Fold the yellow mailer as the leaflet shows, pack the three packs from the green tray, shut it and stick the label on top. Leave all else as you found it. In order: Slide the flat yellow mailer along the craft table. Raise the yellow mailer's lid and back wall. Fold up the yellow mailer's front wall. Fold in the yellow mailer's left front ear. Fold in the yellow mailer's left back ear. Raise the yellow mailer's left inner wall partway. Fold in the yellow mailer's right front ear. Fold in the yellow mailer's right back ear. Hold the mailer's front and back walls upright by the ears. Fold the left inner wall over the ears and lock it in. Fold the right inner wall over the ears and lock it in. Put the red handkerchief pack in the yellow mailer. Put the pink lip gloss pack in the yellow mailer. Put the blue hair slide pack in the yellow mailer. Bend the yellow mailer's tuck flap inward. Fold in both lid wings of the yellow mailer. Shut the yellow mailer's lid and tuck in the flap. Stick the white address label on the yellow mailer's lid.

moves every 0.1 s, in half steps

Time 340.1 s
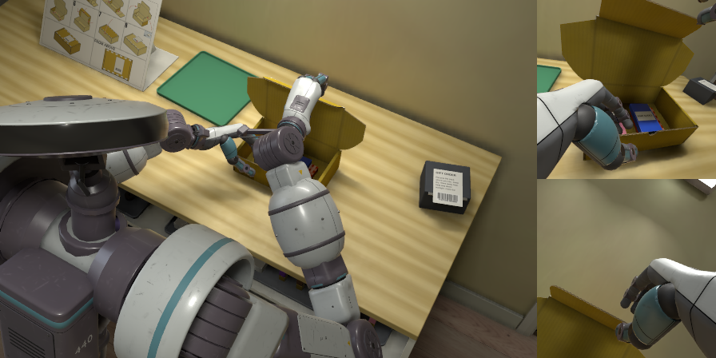C551 R539776528526572565535431563028t521534653i530582655m506583655e555812383 L505831523561571464450500414027t521466653i531418654m506418655e352810476

R568512479487474528500e593440438 L469462519i499500500
R568512481487474528500e593430436 L462456524
R570512479487474528500 L460454534498500498500
R570510479487474530500 L465454543497500493500
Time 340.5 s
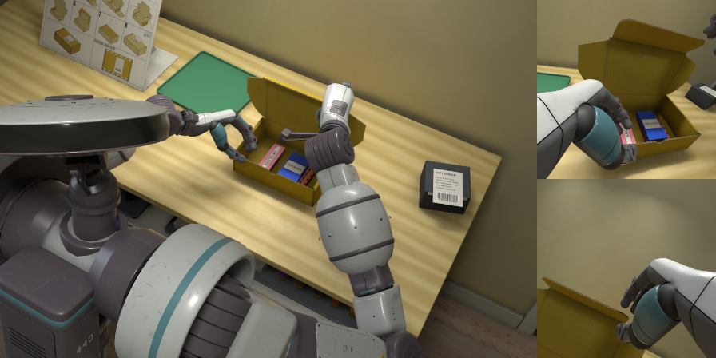C551 R551779523500580560535444575028t521534653i530583655m506583655e573799370 L498823529562570464450500414028t521466653i530418654m506418655e346804479

R570514479487474530500 L472460550495500493500e475464526
R572516481487474530500 L475462557495500491500
R572514483487474528500 L478460559495500491500
R572514483487476528500 L479464557495500491500
